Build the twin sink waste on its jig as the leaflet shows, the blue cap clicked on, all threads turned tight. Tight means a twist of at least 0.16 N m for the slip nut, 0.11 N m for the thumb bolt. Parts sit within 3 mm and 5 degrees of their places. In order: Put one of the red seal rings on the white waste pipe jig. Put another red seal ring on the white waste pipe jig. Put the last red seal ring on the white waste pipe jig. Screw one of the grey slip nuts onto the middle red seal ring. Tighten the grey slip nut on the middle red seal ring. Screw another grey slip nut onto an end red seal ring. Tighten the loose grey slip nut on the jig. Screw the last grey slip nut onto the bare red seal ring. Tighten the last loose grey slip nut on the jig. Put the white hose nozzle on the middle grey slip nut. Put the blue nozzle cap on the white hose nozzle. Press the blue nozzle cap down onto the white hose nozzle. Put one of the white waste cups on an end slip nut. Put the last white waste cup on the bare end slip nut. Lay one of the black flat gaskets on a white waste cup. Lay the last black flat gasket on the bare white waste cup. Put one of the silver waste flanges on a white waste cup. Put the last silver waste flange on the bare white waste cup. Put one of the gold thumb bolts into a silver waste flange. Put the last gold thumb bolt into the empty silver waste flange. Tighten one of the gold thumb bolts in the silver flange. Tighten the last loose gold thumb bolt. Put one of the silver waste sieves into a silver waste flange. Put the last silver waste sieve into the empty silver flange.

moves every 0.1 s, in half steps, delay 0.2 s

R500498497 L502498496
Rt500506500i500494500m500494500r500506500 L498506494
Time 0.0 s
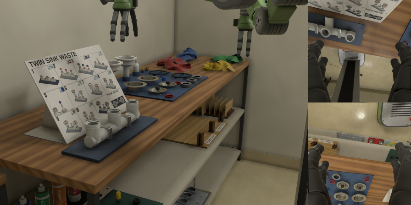C518 R599564638500600500473500404126t518426647i518574647m482574647r482426647e603526565 L474541581500600500527500596126t518574647i518426647m482426647r482574647e526494525

Rt500512500i500489500m500489500r500511500 L495516489500498500500
Rt500511500i500489500m500489500r500511500 L476520470500492500500
Rt500509499i500490499m500490499r500510499 L450518442500486500500
R502498496t500506500i500489500m500489500r500511500 L433512422501482502500
Rt500505500i500489500m500489500r500511500 L429508413501480502500
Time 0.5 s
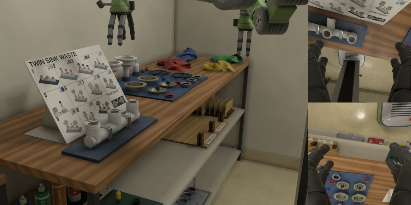C518 R599564638500600500473500404106t518439647i518561647m482561647r482439647e603526565 L468545575500600500521500598126t518574647i518426647m482426647r482574647e523496522

Rt500505500i500488500m500488500r500512500 L433506408500478500500
Rt500507500i500489500m500489500r500511500 L437508407500478500500
Rt500508500i500489500m500489500r500511500 L442508406500478500500
Rt500508500i500488500m500488500r500512500 L445506404500478500500
Rt500509500i500488500m500488500r500512500 L447504400498480501500
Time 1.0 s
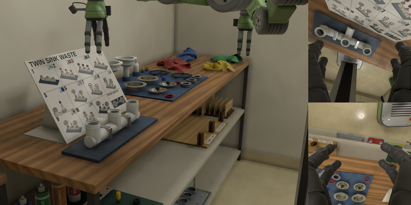C518 R599564638500600500473500404079t518449647i518544647m482544647r482456647e603526565 L450548551500600500501500600126t518574647i518426647m482426647r482574647e514498510

Rt500509500i500495500m500495500r500505500 L450502398498480501500
Rt500509500i500495500m500495500r500505500 L456500396500478500500
Rt500511500 L461500395500478500500
Rt500504499i500491498m500491498r500509498 L464500393500480500500
Rt500515497i500475493m500475493r500525493 L468498392498480501500
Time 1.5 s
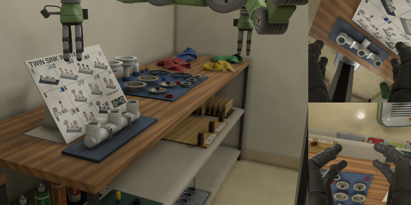C518 R599564638500600500473500404053t518464647i518533647m482533647r482467647e603526565 L436549524501600501481500598126t518574647i518426647m482426647r482574647e507499496

Rt500501500i500499500m500499500r500501500 L474498393498480501500
Rt500500501i500508502m500508502r500492502 L478498395500480500500
L484498413500482500500
L490498438498488501500
Ri500502500m500502500r500498500 L495498466498494501500
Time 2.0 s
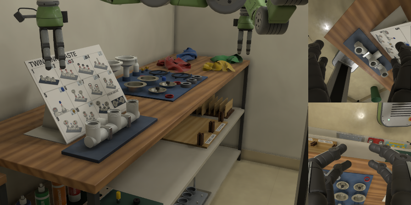C518 R599564637500600500473500404045t518469647i518529646m482529646r482471646e603526565 L428549497501600501463499593126t518574647i518426647m482426647r482574647e503499483

hold
hold
L503498500
hold
hold
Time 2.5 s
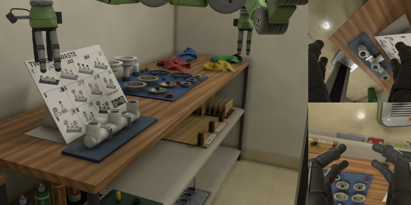C518 R599564637500600500473500404047t518468647i518531647m482531647r482469647e603526565 L427549493500600500461500592126t518574647i518426647m482426647r482574647e503498481

R503498498 L505498496
hold
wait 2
B500500501
B501497508
B504493521
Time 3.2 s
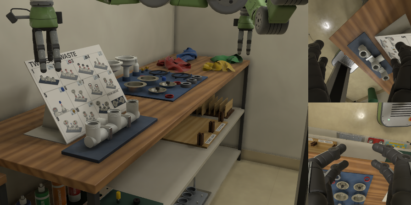C518 R600564637500600500473500404047t518468647i518531647m482531647r482469647e603526565 L428548492500600500461500592126t518574647i518426647m482426647r482574647e503499481

L503498500 B507489536
B509486548
B511483558
B513480566
B514478572
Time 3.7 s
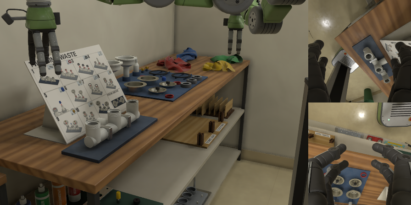C518 R583564641500600500485500401047t518468647i518531647m482531647r482469647e593526570 L430548476500600500450500587126t518574647i518426647m482426647r482574647e506499473

B514478574
B514479573
B514480570
B512481565
B510484555
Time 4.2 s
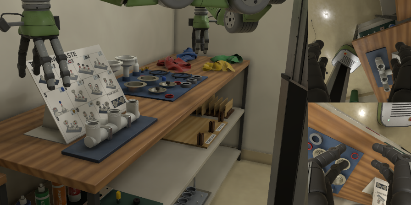C518 R544564642500600500512500401047t518468647i518531647m482531647r482469647e573526577 L440548443500600500429500570126t518574647i518426647m482426647r482574647e515499459

B508487544
B506490532
B503494518
hold
hold
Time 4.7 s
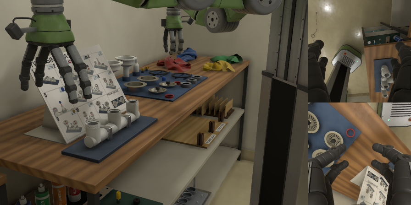C518 R520564637500600500529500404047t518468647i518531647m482531647r482469647e562525578 L452548423500600500418500557126t518574647i518426647m482426647r482574647e522499453

hold
hold
hold
hold
hold
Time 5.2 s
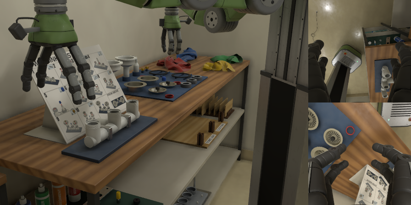C518 R520563637500600500529500404047t518468647i518531647m482531647r482469647e562526578 L453548422500600500418500557126t518574647i518426647m482426647r482574647e522499453

hold
hold
E499500
E485499
E463498
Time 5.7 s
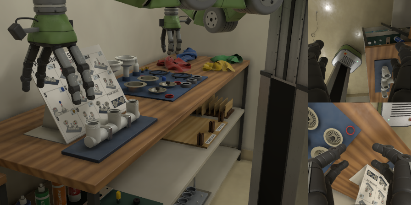C518 R520564637500600500529500404047t518468647i518531647m482531647r482469647e562526578 L452548423500600500418500557126t518574647i518426647m482426647r482574647e522499453

E444497
E444497
E462498
hold
hold
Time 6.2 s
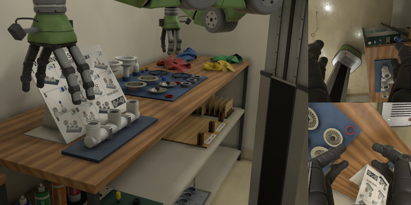C518 R519564637500600500529500404047t518468647i518531647m482531647r482469647e562526578 L452548423500600500418500557126t518574647i518426647m482426647r482574647e522499453

hold
hold
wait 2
R505508515500506500500
R507516529501514502500
R508522544499522503500
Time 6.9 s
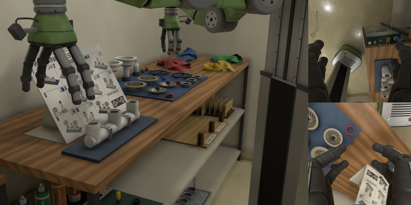C518 R520564638500600500527500404047t518468647i518531647m482531647r482469647e561526578 L452548423500600500418500557126t518574647i518426647m482426647r482574647e522499453

R510528551499530503500
R510528551501536504500e486520528
R512528549501538504500
R511526547501538504500
R511526547501538504500
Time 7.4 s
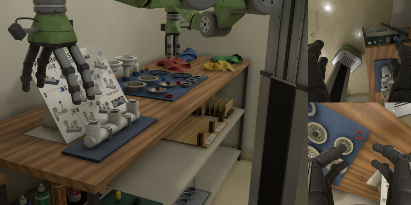C518 R522572651497600499499499400047t518468647i518531647m482531647r482469647e557532586 L452548423500600500418500557126t518574647i518426647m482426647r482574647e522499453

R509526547501538504500
R509526547503538503500
R511526547503538503500
R511526547503538503500
R511526547503538503500
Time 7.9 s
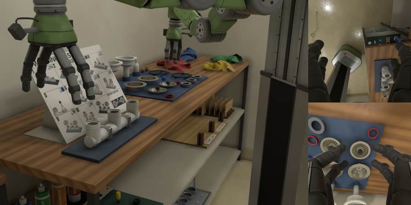C518 R524579664495600502464499407047t518468647i518531647m482531647r482469647e555538594 L452548423500600500418500557126t518574647i518426647m482426647r482574647e522499453

R511526547503538503500
R510526545503538503500
R510526545503538503500
R509524546503536503500
R509524546505538503500
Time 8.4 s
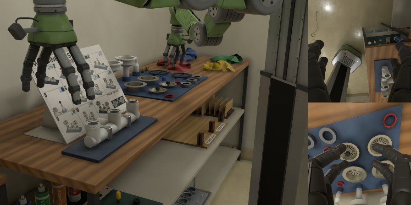C518 R526587677493600505433499426047t518468647i518531647m482531647r482469647e554542602 L452548423500600500418500557126t518574647i518426647m482426647r482574647e522499453

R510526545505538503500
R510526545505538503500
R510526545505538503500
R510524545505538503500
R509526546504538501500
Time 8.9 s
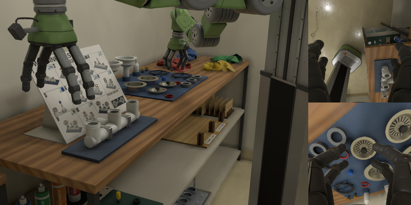C518 R528594690494599511411500454047t518468647i518531647m482531647r482469647e553544610 L452548423500600500418500557126t518574647i518426647m482426647r482574647e522499453

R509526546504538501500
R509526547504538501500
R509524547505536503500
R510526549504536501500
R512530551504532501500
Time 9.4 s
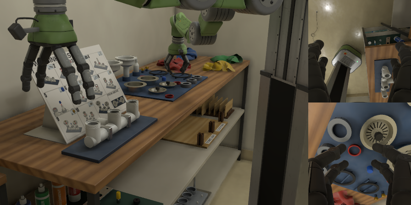C518 R531602703498599515401500487047t518468647i518531647m482531647r482469647e551542619 L452548423500600500418500557126t518574647i518426647m482426647r482574647e522499453

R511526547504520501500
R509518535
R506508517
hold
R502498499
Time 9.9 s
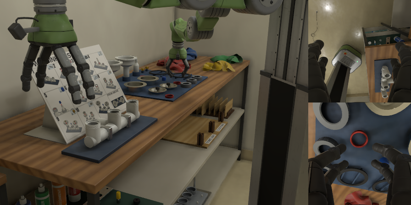C518 R533608714501599517400500503047t518468647i518531647m482531647r482469647e550538628 L452548423500600500418500557126t518574647i518426647m482426647r482574647e522499453

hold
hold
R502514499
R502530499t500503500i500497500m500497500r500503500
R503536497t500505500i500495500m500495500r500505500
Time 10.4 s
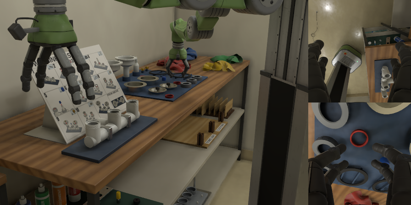C518 R533610714500598517400500503047t518468647i518531647m482531647r482469647e550538629 L452548423500600500418500557126t518574647i518426647m482426647r482574647e522499453

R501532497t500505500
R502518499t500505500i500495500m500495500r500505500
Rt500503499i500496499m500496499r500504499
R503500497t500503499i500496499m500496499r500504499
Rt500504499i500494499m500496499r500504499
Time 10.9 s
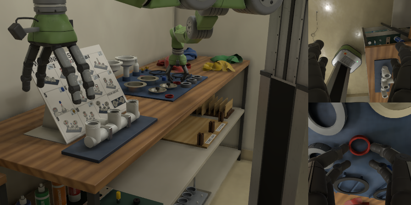C518 R533616714501598517400500503037t518474647i518527647m482525646r482475646e550538630 L452548423500600500418500557126t518574647i518426647m482426647r482574647e522499453

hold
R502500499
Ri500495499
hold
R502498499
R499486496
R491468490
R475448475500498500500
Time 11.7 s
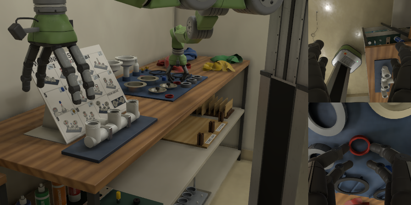C518 R533616714501599517400500503036t518474647i518526646m482521645r482479645e550538629 L452548423500600500418500557126t518574647i518426647m482426647r482574647e522499453

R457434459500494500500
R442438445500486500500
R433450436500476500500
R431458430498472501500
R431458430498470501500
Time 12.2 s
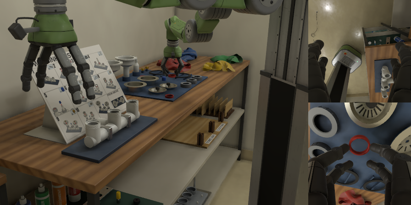C518 R521602704499598518400500495036t518474647i518526646m482521645r482479645e547542619 L452548423500600500418500557126t518574647i518426647m482426647r482574647e522499453

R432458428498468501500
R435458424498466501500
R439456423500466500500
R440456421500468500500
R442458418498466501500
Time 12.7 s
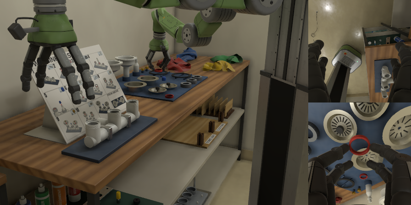C518 R502591685494598517406500467036t518474647i518526646m482521645r482479645e544544607 L452548423500600500418500557126t518574647i518426647m482426647r482574647e522499453

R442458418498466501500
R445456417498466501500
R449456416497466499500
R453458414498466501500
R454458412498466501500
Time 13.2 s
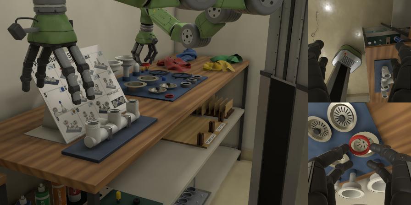C518 R486579663489598514420500440036t518474647i518526646m482521645r482479645e542542599 L452548423500600500418500557126t518574647i518426647m482426647r482574647e522499453

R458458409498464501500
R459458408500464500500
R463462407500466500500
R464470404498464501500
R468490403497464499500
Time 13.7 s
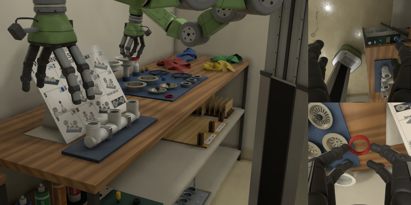C518 R474568639486598511444501417036t518474647i518526646m482521645r482479645e541539592 L452548423500600500418500557126t518574647i518426647m482426647r482574647e522499453

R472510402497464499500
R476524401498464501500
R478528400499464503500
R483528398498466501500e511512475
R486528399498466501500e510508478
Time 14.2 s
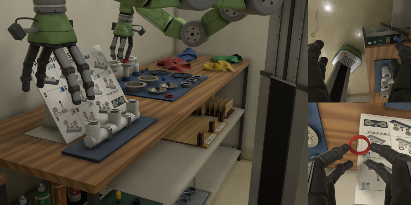C518 R465569612484599505474501403036t518474647i518526646m482521645r482479645e542541584 L452548423500600500418500557126t518574647i518426647m482426647r482574647e522499453

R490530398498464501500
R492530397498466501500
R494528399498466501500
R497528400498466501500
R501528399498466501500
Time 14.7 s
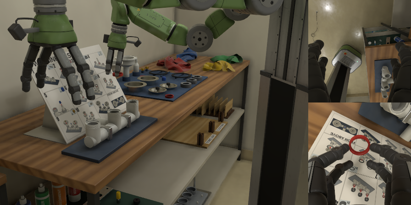C518 R461578584483599499506501400036t518474647i518526646m482521645r482479645e544543579 L452548423500600500418500557126t518574647i518426647m482426647r482574647e522499453

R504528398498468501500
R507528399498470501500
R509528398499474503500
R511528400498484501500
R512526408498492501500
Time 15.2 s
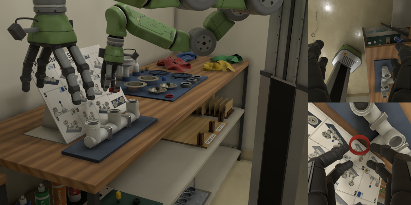C518 R461585558484599495533500406036t518474647i518526646m482521645r482479645e544546575 L452548423500600500418500557126t518574647i518426647m482426647r482574647e522499453

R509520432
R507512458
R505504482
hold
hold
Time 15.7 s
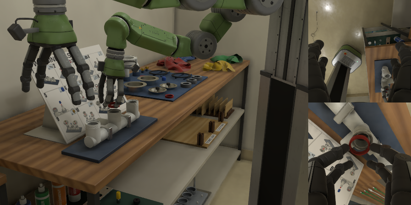C518 R463592536484599493541500409036t518474647i518526646m482521645r482479645e543547570 L452549422500600500418500557126t518574647i518426647m482426647r482574647e522499453

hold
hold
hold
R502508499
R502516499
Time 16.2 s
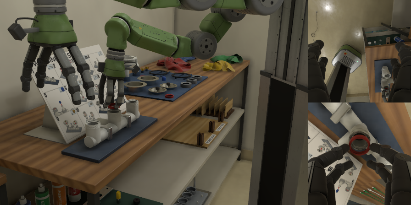C518 R463592536484598493541500409036t518474647i518526646m482521645r482479645e543547570 L452548422500600500418500557126t518574647i518426647m482426647r482574647e522499453

R503518501
R501516504t500502499i500496499
Rt500501500i500499500
Rt500499500i500501500m500501500r500499500
Rt500499500i500502500m500502500r500498500
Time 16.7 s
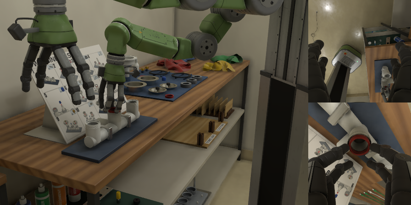C518 R463596536484599493541500409037t518474646i518526646m482521645r482479645e543548570 L452548422500600500418500557126t518574647i518426647m482426647r482574647e522499453

Rt500498500i500502500m500503500r500497500
Rt500497500i500503500m500503500r500497500
Rt500495500i500505500m500507500r500493500
Rt500497500i500503500m500507501r500493501
Rt500498500m500506501r500494501
hold
Rr500498500
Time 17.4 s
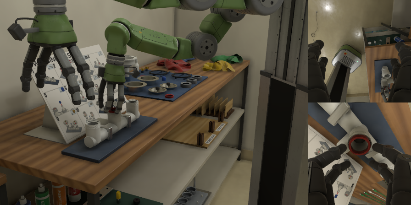C518 R463596536484598493541500409047t518468647i518532647m482529646r482471646e543548570 L452548422500600500418500557126t518574647i518426647m482426647r482574647e522499453

Rm500501500
Rr500499500
Rm500501500
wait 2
Rt500494502i500506502m500506502r500494502
Rt500482503i500520503m500520503r500480503
Rt500469502i500533502m500533502r500467502
Rt500465498i500535498m500535498r500465498
Rt500477497
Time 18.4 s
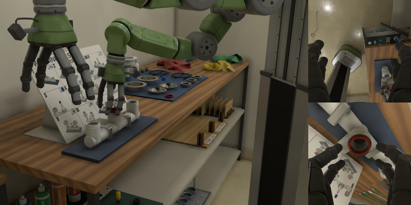C518 R463596536484598493541500409084t518450650i518550650m482550650r482450650e543548570 L452548422500600500418500557126t518574647i518426647m482426647r482574647e522499453

Rt500488497
hold
hold
hold
R502488508
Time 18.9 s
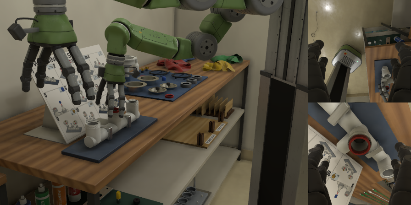C518 R463596536484598493541500409126t518426647i518573647m482573647r482427647e543548570 L452548422500600500418500557126t518574647i518426647m482426647r482574647e522499453

R501474523500502500500t500504500i500498500m500498500r500503500
R501468554500512500500t500510500i500492500m500492500r500508500
R503470585501520497500t500512500i500489500m500488500r500512500
R506480603501528496500t500511500i500489500m500489500r500511500
R509488611503534495500t500508500i500490500m500490500r500511500
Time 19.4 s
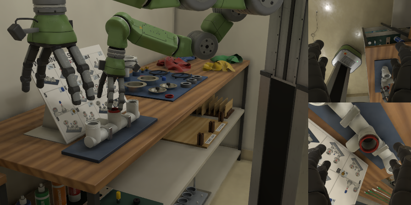C518 R464590547484599494534500406115t518435647i518566647m482565647r482435647e545548573 L452548422500600500418500557126t518574647i518426647m482426647r482574647e522499453

R515496611503536495500t500506500i500490500m500489500r500511500
R518500608503538495500t500505500i500490500m500489500r500511500
R524504606503538495500t500505500i500490500m500489500r500511500
R528506605501538496500t500507500i500489498m500489496r500511495
R534510603501540496500t500508500i500489494m500489492r500511491
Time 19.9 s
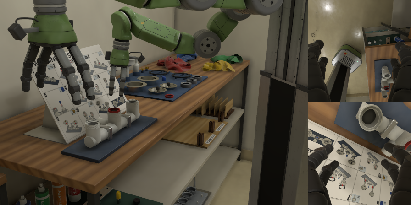C518 R468589576488599499501499400089t518446647i518550647m482549647r482452647e550548578 L452548423500600500418500557126t518574647i518426647m482426647r482574647e522499453

R537514601503540495500t500508499i500488488m500488486r500512485
R542518598502538493500t500508496i500488486m500489487r500511488
R546520596500538494500t500509492i500490489m500490491r500510492
R551522593501538496500t500509490i500497495m500497497r500503498
R555522591501538496500t500512488i500498498m500497499r500503499
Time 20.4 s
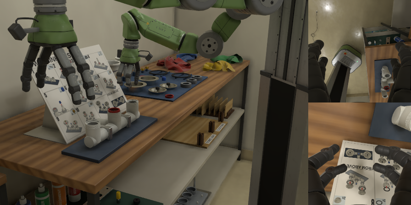C518 R477592600492600502469499405059t518458644i518532634m482531632r482469632e554548580 L452548423500600500418500557126t518574647i518426647m482426647r482574647e522499453

R561524590498538494500t500510492i500497500m500498500r500502500
R566526586498538494500t500506498i500498500
R571528582499538496500t500495505i500496499m500496499r500504499e511500501
R572530579499536496500t500496501i500499500m500499500r500501500e507500502
R575534576499534496500t500501496r500499500e503504503
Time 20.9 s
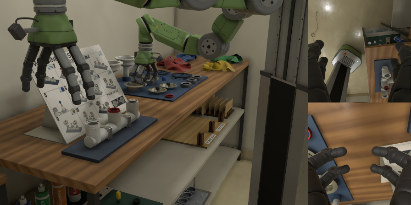C518 R493599624497600501438499421040t518472633i518528631m482527631r482474630e557550581 L452548423500600500418500557126t518574647i518426647m482426647r482574647e522499453

R576538572499534496500e502506506
R577542567501526496500t500504497
R572544559501518496500r500500501
R556534543t500502500
R538522527
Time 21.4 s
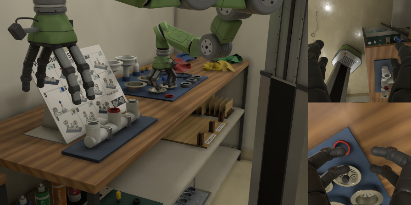C518 R515610645500600499418499443039t518472630i518527631m482526630r482473631e559551582 L452548423500600500418500557126t518574647i518426647m482426647r482574647e522499453

R521510514
R508502504r500500499
hold
hold
R500508500
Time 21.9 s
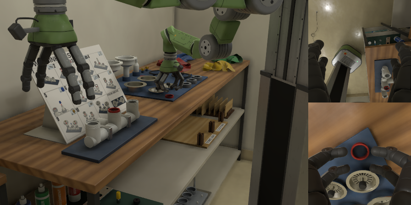C518 R520613648500600500417500444038t518473630i518527631m482526630r482474631e559551582 L452548423500600500418500557126t518574647i518426647m482426647r482574647e522499453

R500516500
R500528500
R502534499t500503500i500497500m500497500r500502500
R502530499501500502500t500508500i500492500m500492500r500508500
R502518499t500501500i500499500m500499500r500501500
